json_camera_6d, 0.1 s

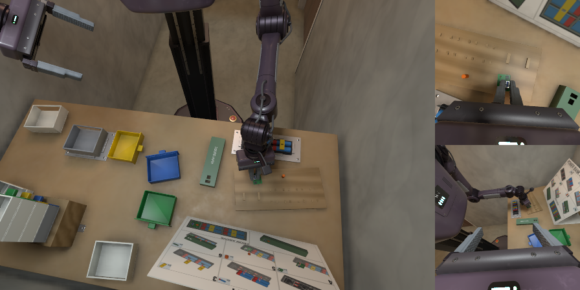R -287 -201 491, 84 19 51, -9 97 -21, 110. L 125 104 784, 10 68 73, -99 17 -2, 9. Base. Camera 806, -5 -40 -92
{"right": {"position": [-0.287, -0.201, 0.491], "rotation": [0.541, -0.131, -0.831, -0.091, 0.973, -0.213], "gripper": 0.110}, "left": {"position": [0.125, 0.104, 0.784], "rotation": [0.135, 0.718, -0.682, -0.986, 0.168, -0.019], "gripper": 0.009}, "base": [0.000, 0.000, 0.000]}

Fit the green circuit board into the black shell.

{"right": {"position": [-0.287, -0.201, 0.491], "rotation": [0.542, -0.132, -0.830, -0.091, 0.973, -0.214], "gripper": 0.110}, "left": {"position": [0.125, 0.104, 0.784], "rotation": [0.136, 0.718, -0.683, -0.986, 0.167, -0.021], "gripper": 0.000}, "base": [0.000, 0.000, 0.000]}
